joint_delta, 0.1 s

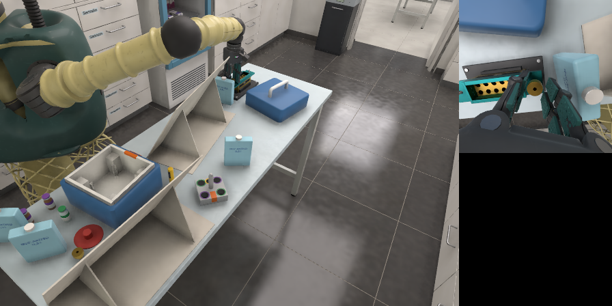R joints 118 17 63 89 -62 -73 -49, 775 53 914, 0 1 -100, -94 -35 0, 35. Torso joints 498. Base. Camera 480 -1199 1589, 18 73 -67, 98 -20 4

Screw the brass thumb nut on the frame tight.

R476510533499472475241500 B500500500
